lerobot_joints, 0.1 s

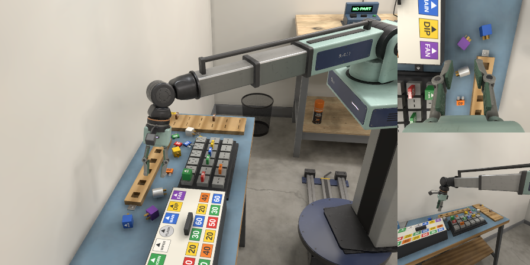R joints -20 89 158 156 15 -73 113, 815 338 963, 17 32 -93, 98 -11 14, 37. Torso joints 701. Base. Camera 674 1113 1588, 0 -84 -54, -100 3 -6
{"j1.pos": -20.0, "j2.pos": 88.8, "j3.pos": 157.7, "j4.pos": 156.2, "j5.pos": 15.0, "j6.pos": -73.3, "j7.pos": 112.6, "grip.pos": 38, "t1.pos": 700.8, "forward.pos": 0.0, "left.pos": 0.0, "turn_left.pos": 0.0}

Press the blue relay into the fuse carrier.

{"j1.pos": -25.7, "j2.pos": 89.0, "j3.pos": 203.6, "j4.pos": 202.1, "j5.pos": -3.8, "j6.pos": -83.4, "j7.pos": 117.2, "grip.pos": 38, "t1.pos": 700.8, "forward.pos": 0.0, "left.pos": 0.0, "turn_left.pos": 0.0}
